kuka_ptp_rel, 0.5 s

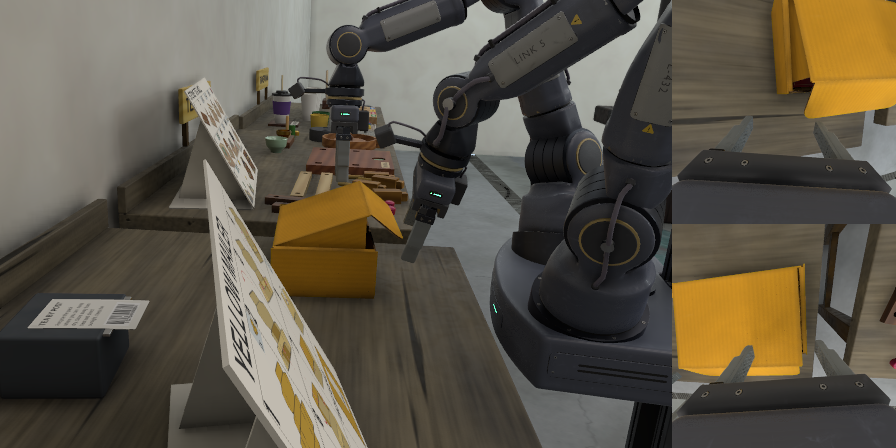R joints -39 31 -26 90 0 67 4, 466 -82 154, -2 10 -99, 20 -97 -10, 88. L joints -16 -2 1 136 -17 34 33, 321 130 115, 26 -24 -93, 6 -96 27, 88. Torso joints 418. Base. Camera 284 1014 394, 16 -94 -29, -98 -18 5

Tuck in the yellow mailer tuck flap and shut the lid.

R: PTP_REL {A1 -1.25, A2 4.42, A3 0.58, A4 -4.77, A5 -0.04, A6 1.42, A7 2.59}
L: PTP_REL {A1 -0.82, A2 4.31, A3 1.07, A4 2.35, A5 -3.73, A6 -6.28, A7 9.33}
